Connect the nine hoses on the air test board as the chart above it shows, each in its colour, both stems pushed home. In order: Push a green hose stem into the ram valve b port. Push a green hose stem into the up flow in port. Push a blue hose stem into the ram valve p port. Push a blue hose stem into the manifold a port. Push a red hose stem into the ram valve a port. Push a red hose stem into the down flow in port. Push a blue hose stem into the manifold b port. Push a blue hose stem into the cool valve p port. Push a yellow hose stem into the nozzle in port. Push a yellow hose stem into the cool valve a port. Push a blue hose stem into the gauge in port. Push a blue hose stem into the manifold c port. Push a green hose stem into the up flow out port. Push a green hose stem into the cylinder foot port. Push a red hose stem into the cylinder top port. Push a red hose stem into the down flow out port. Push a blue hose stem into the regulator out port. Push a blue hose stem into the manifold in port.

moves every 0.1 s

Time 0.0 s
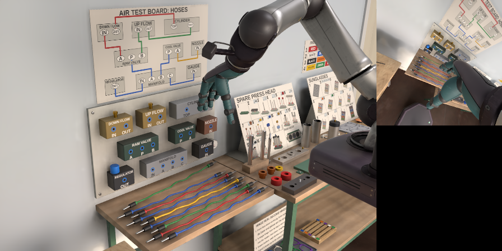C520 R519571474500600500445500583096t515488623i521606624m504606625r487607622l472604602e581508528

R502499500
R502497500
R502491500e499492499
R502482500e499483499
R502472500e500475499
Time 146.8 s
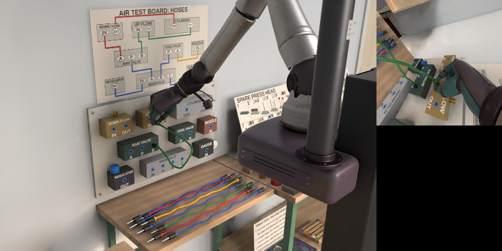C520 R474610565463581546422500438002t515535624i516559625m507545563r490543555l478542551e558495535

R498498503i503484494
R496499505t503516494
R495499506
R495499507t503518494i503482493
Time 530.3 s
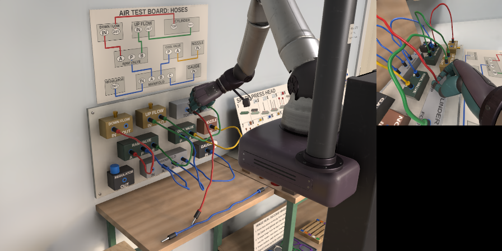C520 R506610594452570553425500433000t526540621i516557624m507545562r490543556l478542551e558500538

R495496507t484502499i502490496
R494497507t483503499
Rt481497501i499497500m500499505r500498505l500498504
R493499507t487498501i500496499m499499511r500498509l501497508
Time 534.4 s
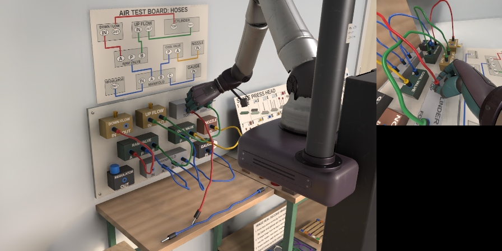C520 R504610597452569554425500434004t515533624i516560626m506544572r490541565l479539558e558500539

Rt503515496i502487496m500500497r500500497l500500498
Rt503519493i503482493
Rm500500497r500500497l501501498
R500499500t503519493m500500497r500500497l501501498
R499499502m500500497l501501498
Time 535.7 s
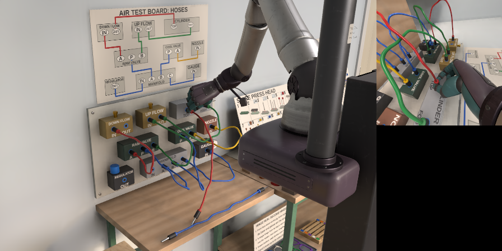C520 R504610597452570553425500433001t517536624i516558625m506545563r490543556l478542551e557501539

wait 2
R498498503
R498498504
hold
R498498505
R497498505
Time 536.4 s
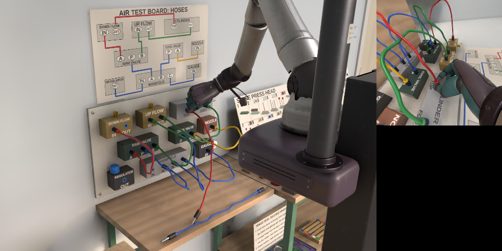C520 R504610597452570553426500433001t517536624i516559625m506545563r490543556l478542551e557501539

hold
hold
R499498503t504531485i506469484
R500498502t501514495i502486495
R501498500t500499500i500501500
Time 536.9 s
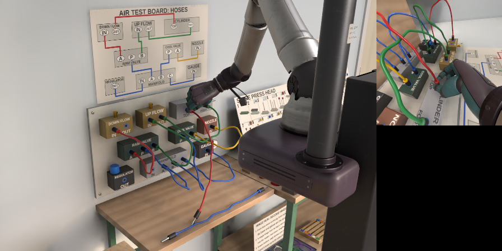C520 R504610598452570553426500433001t517536624i516559625m506545563r490543556l478542551e557501539

R503496498t500497500i500503500
R507490493t500495500i500504500
R512484486
R518480476499502499500
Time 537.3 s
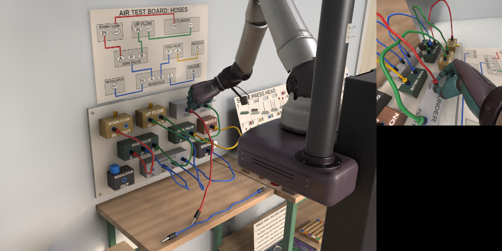C520 R505608597452569554425500434008t517531624i516563626m506545563r490543556l478542551e558499538

R520482467498505498500t499498500i499501500m500500502r500499502l500499503
R520487457495511496500m500499507r500498506
R518494450492516495500m500499505r500498504l501498506
R516501445490520493500m500499507r500497504
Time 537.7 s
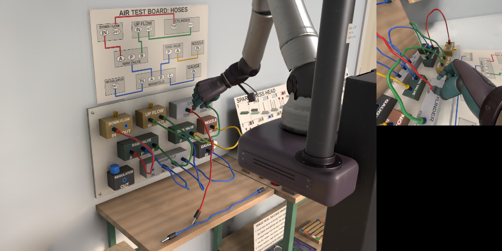C520 R511604586459573555420500440010t516530624i515564626m507544568r490541560l478540555e560489529

R516505444488522493500m500500505r500498504l500500503
R515510444488523493500m500500505l500500502
R515513445487523494500l500500502
R513517447487523495500r500501502
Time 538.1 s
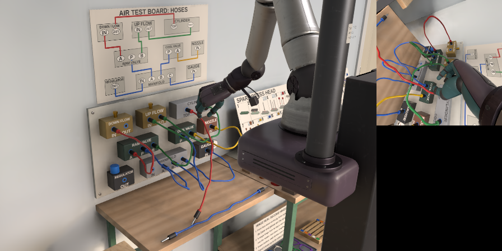C520 R516606569477582553408500461010t516529624i515564626m507544573r490539564l478539559e560482520

R512522450486523496500t499500501m500500501
R510527454486523497500
R507533457486523497500
R505537461486523498500
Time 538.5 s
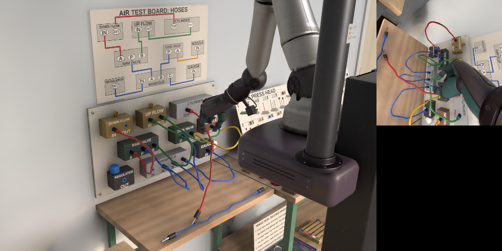C520 R520614554493589544401499485010t515529625i515564626m507543574r490540566l478539559e557481518

R503541465486523499500
R502544468486523500500
R501546471486523501500
R500547473487523501500
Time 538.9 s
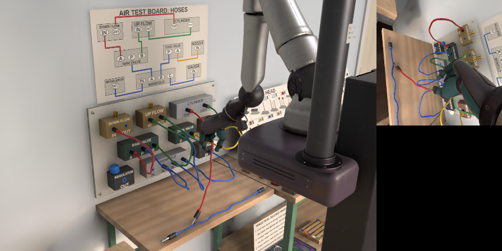C520 R521628543502595530400500509010t515529625i515564626m507543574r490540566l478539559e548490525

R498548475487523502500
R496549477487523503500
R494549478487523504500
R492550481487523505500
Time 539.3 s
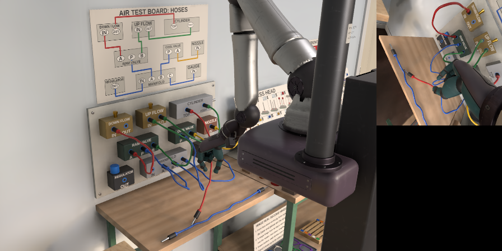C520 R520643536506599515406500533010t515529625i515564626m507543574r490540566l478539559e539505534

R489550483488523506500
R485554485489521506500
R480556486491518506500
R479552489494513505500
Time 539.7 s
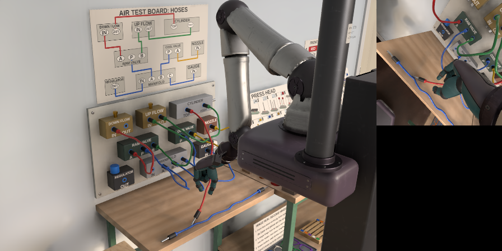C520 R515659530502600502416500554010t515529625i515564626m507543574r490540566l478539559e534523542

R481544491496508503500
R487528494
hold
hold
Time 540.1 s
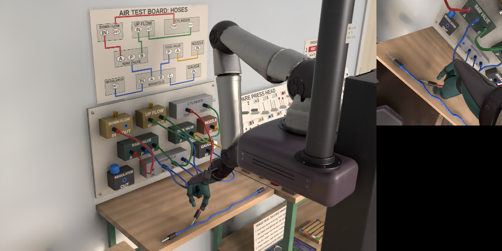C520 R510670528499600498420501559010t515529625i515564626m507543574r490540566l478539559e530536544

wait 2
R501500500
hold
R502502501499500501500t500501500i500499500
R503505502496498503500e518507511
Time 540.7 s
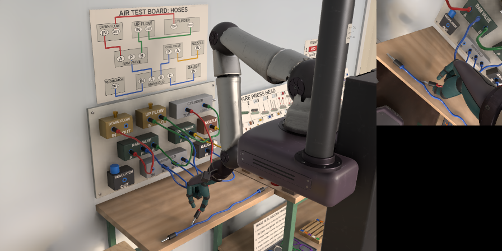C520 R510671528499600498420500559009t515530625i515564626m507543574r490540566l478539559e530536544

R504509503494498505500
R503512503494498505500
R502513502
R501512501498499502500
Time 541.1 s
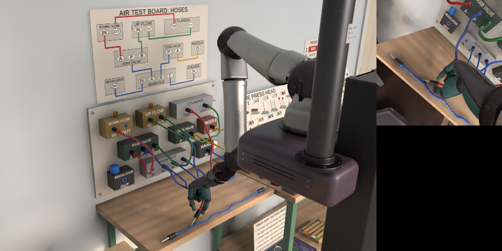C520 R510674529495600492418500558008t515530625i515564626m507543574r490540566l478539559e536540548

R501509500
hold
hold
hold
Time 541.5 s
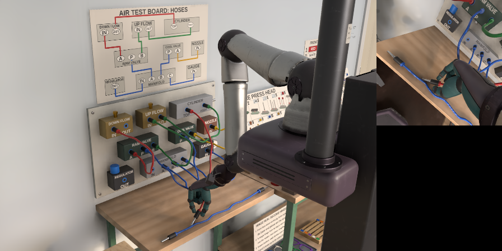C520 R510676529494599492418500557008t515530625i515564626m507543574r490540566l478539559e537543549

Rl501499500
hold
hold
Rt500505500i500496500
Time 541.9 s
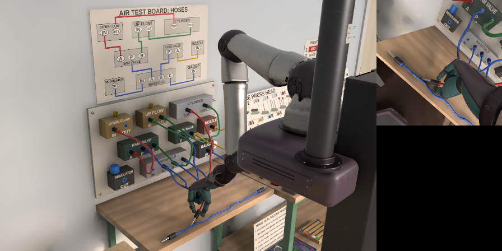C520 R510676529494600492418500557008t515530625i515564626m507543574r490540566l479539559e537543549

Rt500507500i501494500
hold
Rt500504499
Rt501512496i502488496m500500499r500500499l500501499
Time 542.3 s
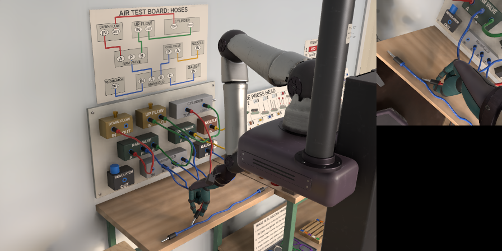C520 R510676529494600492418500557003t515534625i516561626m507544574r490540566l479539559e537543549

Rt502519493i503481493m500500497r500500497l500500497
Rt502521492i503478492l501500497
Ri503479492m500500497r500500497l501500497
Rm500500497r500500497l501501497
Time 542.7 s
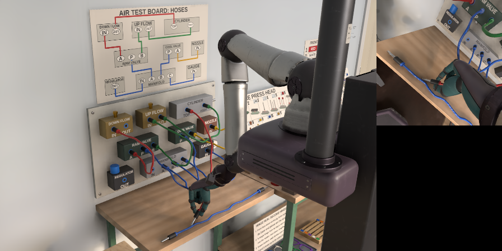C520 R510676529494600492418500557001t515536625i516560626m507544571r490540562l479539556e537543549

Rm500500497
Rm500500497r500500497l500500498
Rm500500497r500501497l500500498
hold
Rm500500497r500501498l500501498
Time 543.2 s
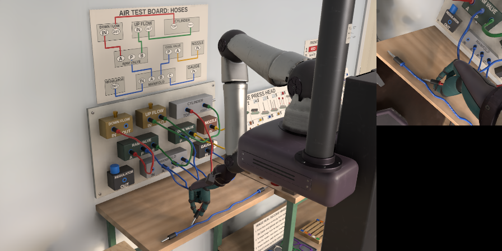C520 R510676529494599492418500557001t515536625i516560626m507544566r490541558l479540553e537543549

hold
Rm500500497r499501499
R500500500
Rm500501498r499501499l500501499
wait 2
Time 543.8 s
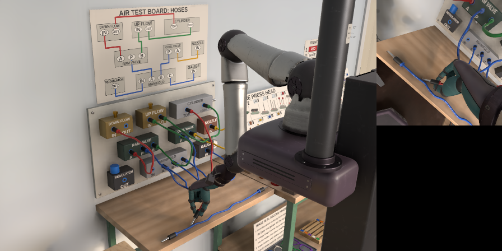C520 R510676529494599492418500557002t515536625i516560626m507545563r490542556l478542551e537543549

R501493499499501501500r500502499
R502485498497502502500
R503469497495505504500
R504455496492507506500
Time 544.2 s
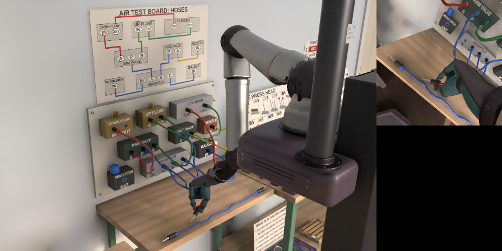C520 R510671528492599489420500560002t515536625i516560626m507545563r490543556l478542551e539539549

R504443494490509508500
R504437493489510510500
R502434492489511511500
R501433491489512512500
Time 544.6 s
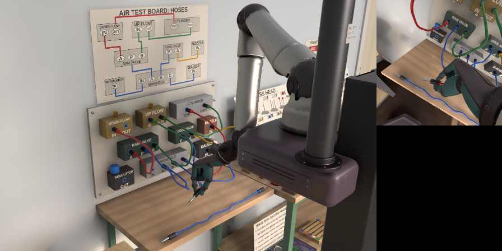C520 R511652526480596480427499568002t515536625i516560626m507545563r490543556l478542551e551524550

R500434491489514512500
R498435490489515512500
R495438490490518511500
R492441491491520510500
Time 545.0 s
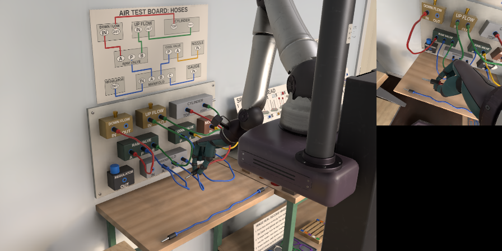C520 R509635524467591474437499578002t515536625i516560626m507545563r490543556l478542551e563508545

R490445491492521509500
R488449492492523508500
R485455493493524507500
R483461494494525506500
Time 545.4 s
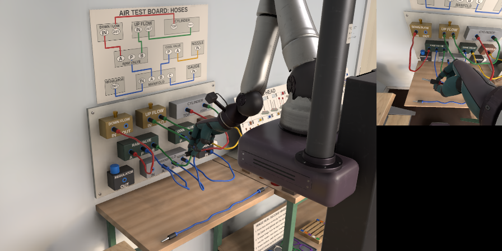C520 R504617521452584477460503592002t515536625i516560626m507545563r490543556l478542551e565494535

R480469496496525505500
R478475497497525503500
R476479499497526502500
R475481500497526502500e470484470
